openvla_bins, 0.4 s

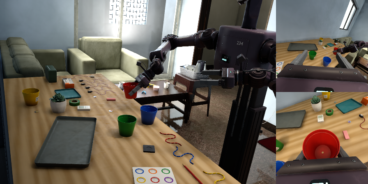R -48 -2 1501, -75 66 1, -21 -26 94, 78. L 282 -63 1120, -95 -3 32, 30 -42 86, 99. Base. Camera 607, 9 -94 -33

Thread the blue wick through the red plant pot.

145 101 75 95 145 62 175 115 174 113 115 136 107 211 128 128 128
